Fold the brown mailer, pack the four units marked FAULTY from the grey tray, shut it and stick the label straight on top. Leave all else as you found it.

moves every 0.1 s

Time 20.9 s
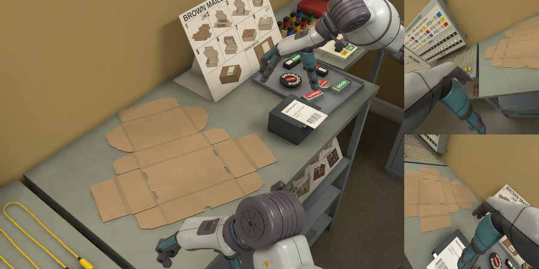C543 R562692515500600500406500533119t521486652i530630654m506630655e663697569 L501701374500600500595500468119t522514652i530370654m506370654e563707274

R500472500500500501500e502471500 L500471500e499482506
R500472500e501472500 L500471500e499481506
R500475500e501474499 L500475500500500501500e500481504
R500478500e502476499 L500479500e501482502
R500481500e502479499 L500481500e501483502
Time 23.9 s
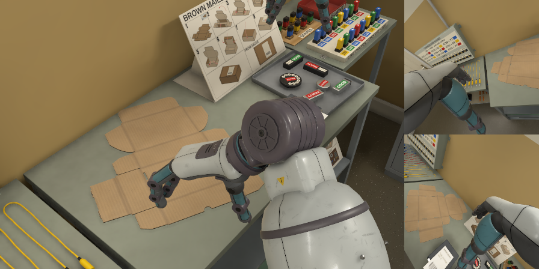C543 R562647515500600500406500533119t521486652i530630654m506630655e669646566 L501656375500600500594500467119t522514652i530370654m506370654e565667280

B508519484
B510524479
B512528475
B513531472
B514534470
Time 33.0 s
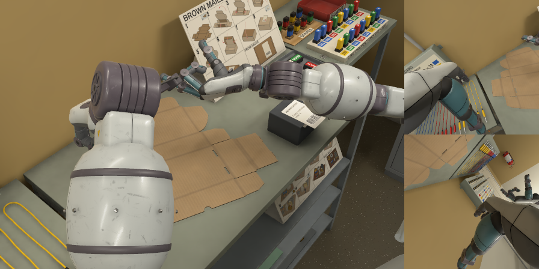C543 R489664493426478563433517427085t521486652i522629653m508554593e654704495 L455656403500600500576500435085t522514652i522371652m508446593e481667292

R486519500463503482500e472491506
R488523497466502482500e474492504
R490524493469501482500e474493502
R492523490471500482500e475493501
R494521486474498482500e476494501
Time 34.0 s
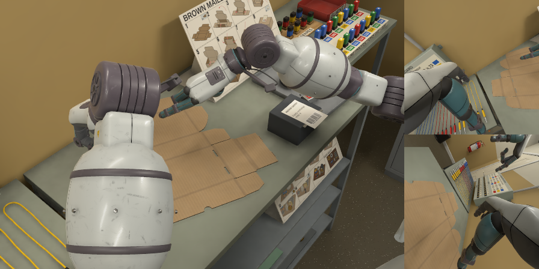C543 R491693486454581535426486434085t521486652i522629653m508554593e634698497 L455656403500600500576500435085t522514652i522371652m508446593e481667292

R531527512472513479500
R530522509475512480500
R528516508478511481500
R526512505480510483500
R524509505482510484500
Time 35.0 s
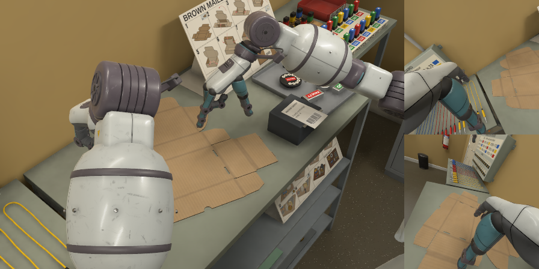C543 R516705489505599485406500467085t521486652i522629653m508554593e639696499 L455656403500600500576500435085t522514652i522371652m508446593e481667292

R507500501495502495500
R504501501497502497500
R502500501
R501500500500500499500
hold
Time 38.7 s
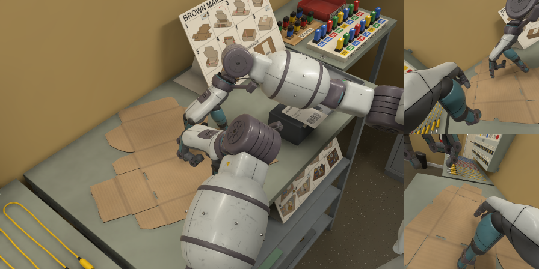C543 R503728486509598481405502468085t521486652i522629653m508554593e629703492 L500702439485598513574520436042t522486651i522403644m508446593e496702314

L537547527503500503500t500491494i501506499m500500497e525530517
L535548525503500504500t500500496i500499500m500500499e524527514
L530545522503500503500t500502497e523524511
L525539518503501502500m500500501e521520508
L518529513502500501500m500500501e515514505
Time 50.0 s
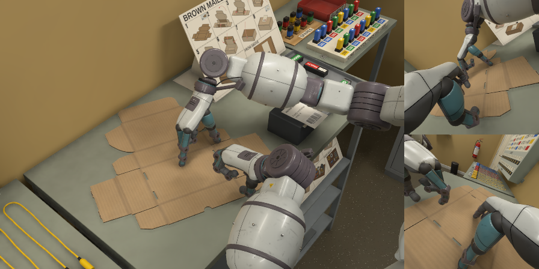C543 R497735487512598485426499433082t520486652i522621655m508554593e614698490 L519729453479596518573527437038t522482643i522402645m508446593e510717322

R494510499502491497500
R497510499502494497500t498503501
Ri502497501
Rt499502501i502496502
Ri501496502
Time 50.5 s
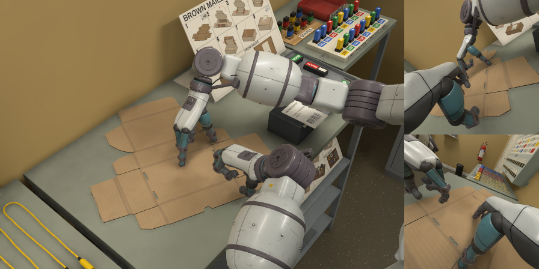C543 R496735487513598485430499429080t520487652i523619656m508554593e610696490 L519729453479596518573527437038t522482643i522402645m508446593e510717322

Ri501498500
Rt499502500i500500499
Ri500503499
Rt500502501i500506498
Ri499509497
Ri499510497
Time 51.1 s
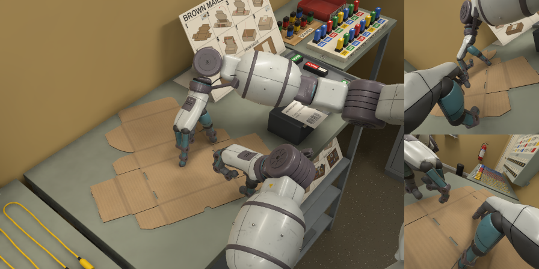C543 R496735487514598486430499429079t520487652i523619656m508554593e610696490 L519729453479596518573527437038t522482643i522402645m508446593e510717322

Ri499512496
Rt501500500i499513495
Ri499514495
Ri499515494
Rt501499499i499515494
Ri499513495
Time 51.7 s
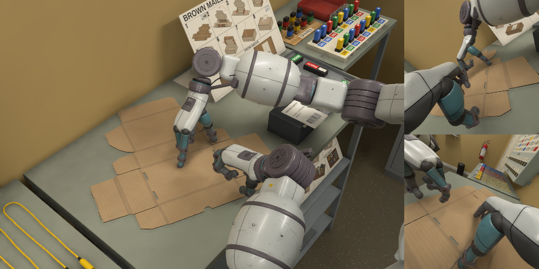C543 R496735487515598487431501428084t520487652i522629653m508554593e610695490 L519729453479596518573527437038t522482643i522402645m508446593e510717322

Rt502499499
Rt502501500i499508496
Rt502503501i499503498
Rt503505502i500501500
Rt503506502i499500500
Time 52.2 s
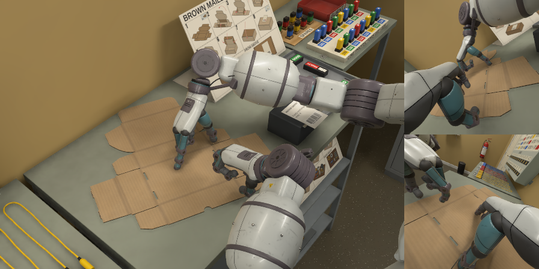C543 R496735487516598488431502428089t521486651i522637650m508554593e609695490 L519729453479596518573527437038t522482643i522402645m508446593e510717322

Rt503507502i499498501
Ri500496501
Rt503505501i500494502
Ri500493503
Ri500492503
Ri499490504
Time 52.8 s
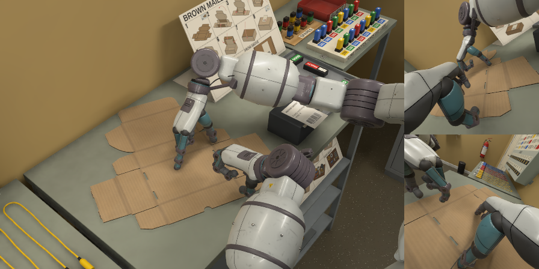C543 R496735487516598488431502428087t522487651i522636650m508554593e609695490 L519729453479596518573527437038t522482643i522402645m508446593e510717322

Ri499490504
Ri500489504
Ri500488504
hold
Ri500490503
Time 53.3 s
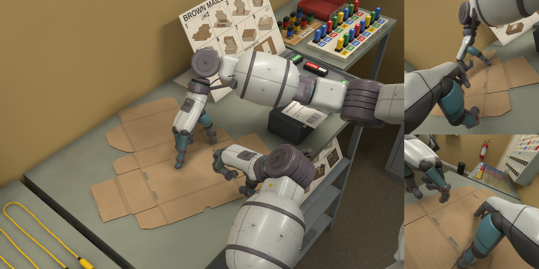C543 R495735487515598487431501428084t523488652i522630653m508554593e609695490 L519729453479596518573527437038t522482643i522402645m508446593e510717322

Rt500504500
hold
hold
Rt501503501
Rt499503500i500496501
Rt499503501
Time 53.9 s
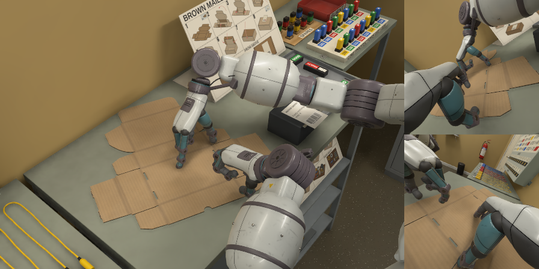C543 R495735487515598487431501428082t523488651i522626654m508554593e609695489 L519729453479596518573527437038t522482643i522402645m508446593e510717322

Ri500497501
Rt498504501i499498501
hold
Ri500498501
Ri500497501
Rt498502500
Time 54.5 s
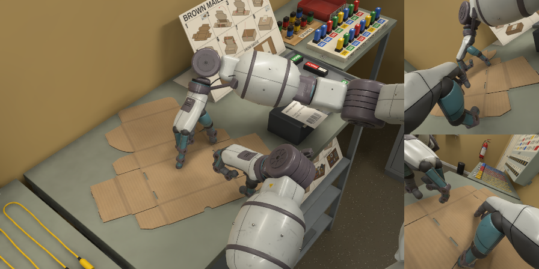C543 R496735487515598487430502428082t523489651i521629653m508554593e609695490 L519729453479596518573527437038t522482643i522402645m508446593e510717322

hold
Ri500497501
Rt497502500
hold
Ri500497501
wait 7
Rt496503501i500498501
hold
Rt496503500
hold
hold
hold
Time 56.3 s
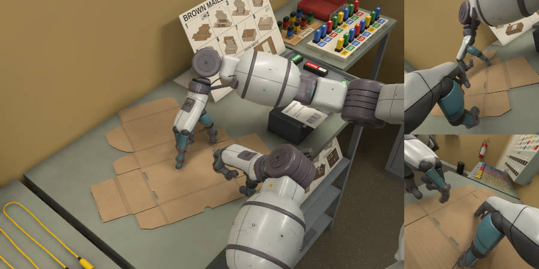C543 R496735487515598487430502429082t522490651i522630653m508554593e610695490 L519729453479596518573527437038t522482643i522402645m508446593e510717322

Ri501497501
hold
hold
Ri500496501
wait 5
Ri500495502
hold
Ri500493502
hold
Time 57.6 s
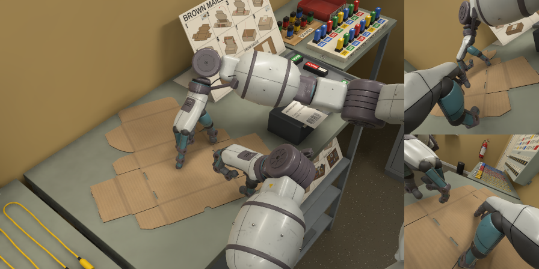C543 R496735487515598487430502429082t522489651i522629653m508554593e610695490 L519729453479596518573527437038t522482643i522402645m508446593e510717322

Rt496503501
Ri501492502
R501509501500499499500i501491502
Ri501491502
Ri500489503
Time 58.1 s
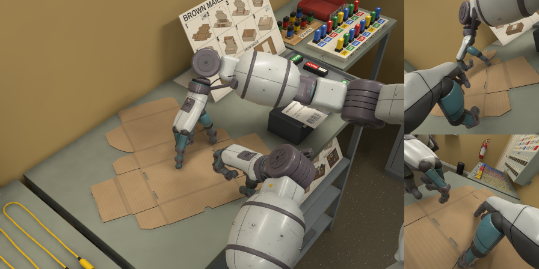C543 R496735487515598487430501429082t522489651i522629652m508554593e609695490 L519729453479596518573527437038t522482643i522402645m508446593e510717322

Rt495503500i500486504
Ri500485504
Ri501484504
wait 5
Rt496503500
hold
hold
hold
Rt497503500
hold
hold
hold
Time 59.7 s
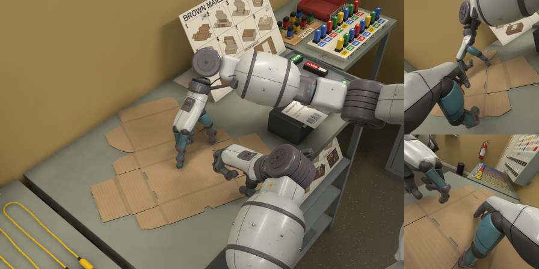C543 R496735487515598487430501428080t521489651i522626654m508554593e609695490 L519729453479596518573527437038t522482643i522402645m508446593e510717322

hold
hold
hold
Ri500486503
hold
hold
hold
hold
Rt498503501
hold
hold
hold
hold
Rt498503500
hold
hold
R502510501
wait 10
Rt499502501
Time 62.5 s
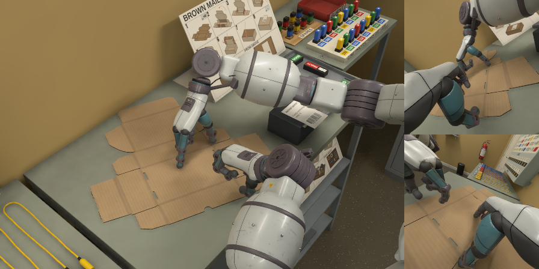C543 R496735487515598487430501428080t522489651i522625654m508554593e609695489 L519729453479596518573527437038t522482643i522402645m508446593e510717322

hold
hold
Rt499503500
hold
hold
hold
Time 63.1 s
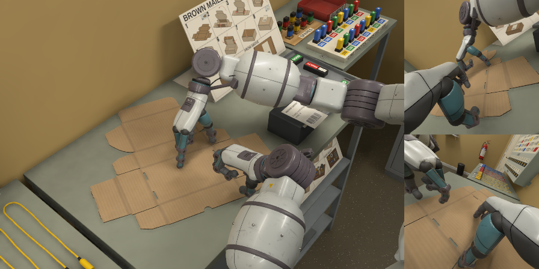C543 R495735487514598487431500428080t522489651i522624654m508554593e609695489 L519729453479596518573527437038t522482643i522402645m508446593e510717322

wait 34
Rt500502500
hold
hold
hold
hold
Rt499503501i501488503
hold
hold
Ri501489502
hold
Ri500490502
hold
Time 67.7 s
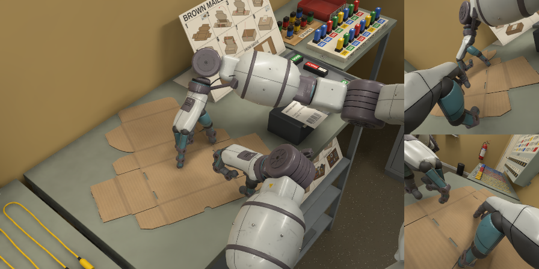C543 R496735487514598487431500428079t522490652i522624654m508554593e609696489 L519729453479596518573527437038t522482643i522402645m508446593e510717322

hold
hold
Ri501488502
hold
hold
hold
Ri500487503
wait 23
Rt500502500
hold
hold
hold
hold
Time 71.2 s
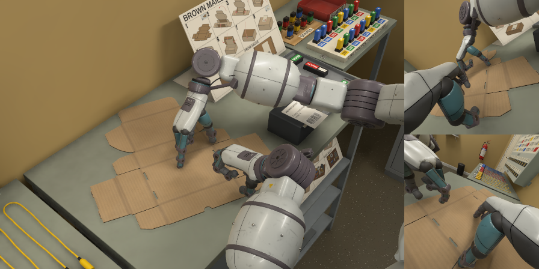C543 R495735487514598487431500428080t522489651i522624654m508554593e609695489 L519729453479596518573527437038t522482643i522402645m508446593e510717322

hold
R501506501502500496500 L490494504
R500502502504499495500 L478486509
R498499502505499494500t499499501i501488503 L460477513499501499500
R499498503505499495500t499496500 L448476514498501498500e476476506
R500499502t500496500 L437482510496502496500e472471501
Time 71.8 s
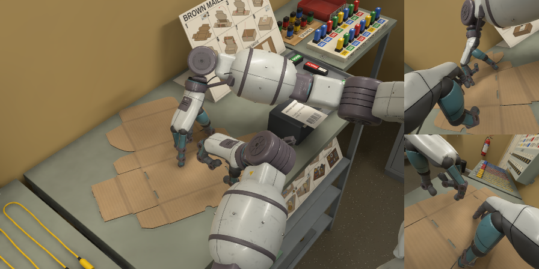C543 R495733487519598491432506427077t521489652i523618656m508554593e607693490 L506722457481597517572526436038t522482643i522402645m508446593e504712325

Ri500495501 L433493505494503493500e473471497
R500502500501500498500t500499500i499499500 L430501502492504492500e476473495
Ri499500499 L429502501492504492500e479473499
Ri499502499 L429503501492504491500e481474503
Ri499504499 L430504501492503491500e482475508
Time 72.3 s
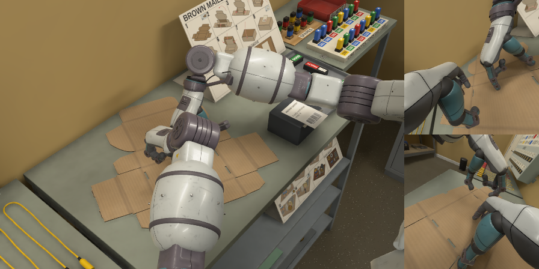C543 R495733487520598492432508427079t522486652i522616656m508554593e606692490 L472720458494600505570507429038t522482643i522401645m508446593e492698325

Ri499502500 L430504501492503492500
Ri500503499 L430504502492504492500
Ri500504499 L433509501493504492500
L440516501494503494500
L460528500496501497500
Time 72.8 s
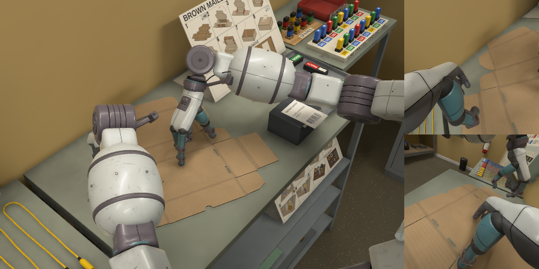C543 R495733488521598492432508427080t521486652i522620655m508554593e606692490 L439724458508599491565488425038t522482643i522401645m508446593e486686335

Ri499503499 L480534501
Ri499503499 L495532499
L500522498500500501500
L504512491
L507506484e499503480
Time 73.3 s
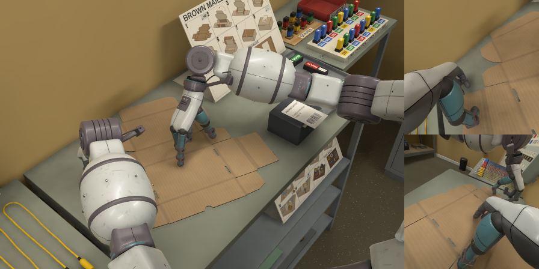C543 R495733487521598492432508427081t521486652i521622655m508554593e606692490 L434735457509599490565486425038t522482643i522401644m508446593e487689336

R499502499 L508506477
R499502497 L507505474i500501501
R498502496i501500500 L506505474
R498502496 L507505474
R498501496i500498500 L508506474
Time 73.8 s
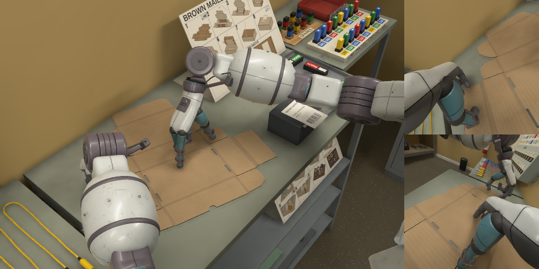C543 R495733486521598492432508427082t521486652i522623654m508554593e606693490 L438735446508599491565488425039t522482643i522401645m508446593e487690323

R499501496i500497501 L509506474
R499501496 L510506474i500502501
R499502496i499497501 L511505474i500503501
R499502496 L512506475
R499502497i499498500 L513506476
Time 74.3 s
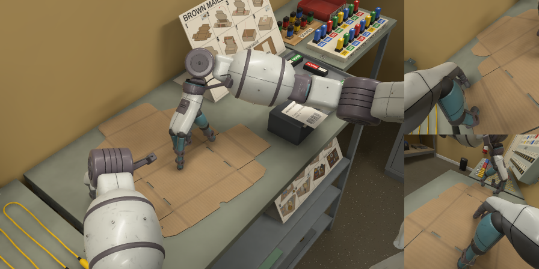C543 R494733484521598492432508427081t521486652i522621655m508554593e606693489 L442735434508599491565488425038t522482643i522401645m508446593e488691310

R499502497 L512506479
R499502498i499499500 L510506481
R500502498i499498500 L507506488e500497488
hold
Li499502500
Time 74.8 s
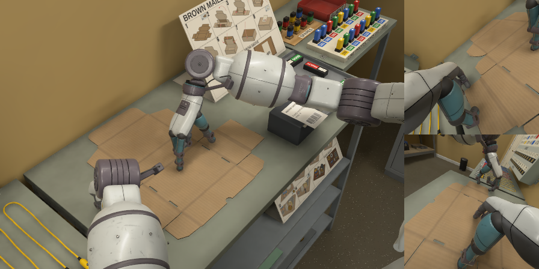C543 R494733483521598492432508427081t521486652i521621655m508554593e606694489 L446735427508599491565488425038t522482643i522402645m508446593e489690302

Ri500496501
Ri500495502
hold
Ri500498500
hold
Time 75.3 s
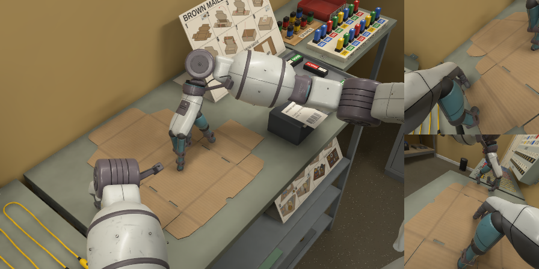C543 R494733483521598492432508427080t521486652i521619656m508554593e606694489 L446735428508599491565488425038t522482643i522402645m508446593e489690303

Ri501501499
hold
Ri501498501
Ri501496502 Li499501500
Ri500497501
